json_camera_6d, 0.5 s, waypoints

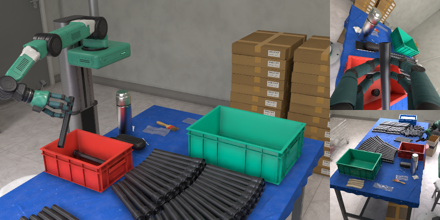R -395 -2 1684, 84 33 44, 55 -39 -74, 19, tips 19 -17 145, 18 18 146, -18 18 146, -18 -17 145. Camera 1642, -3 -92 -39
{"arm": {"position": [-0.395, -0.002, 1.684], "rotation": [0.070, -0.858, 0.508, 0.546, -0.393, -0.740], "gripper": 0.019, "thumb": [0.019, -0.017, 0.145], "index": [0.018, 0.018, 0.146], "middle": [-0.018, 0.018, 0.146], "ring": [-0.018, -0.017, 0.145]}}

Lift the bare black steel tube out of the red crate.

{"arm": {"position": [-0.397, -0.007, 1.684], "rotation": [0.171, -0.957, 0.234, 0.292, -0.178, -0.940], "gripper": 0.004, "thumb": [0.019, 0.003, 0.137], "index": [0.018, -0.012, 0.130], "middle": [-0.018, -0.012, 0.130], "ring": [-0.018, 0.012, 0.130]}}
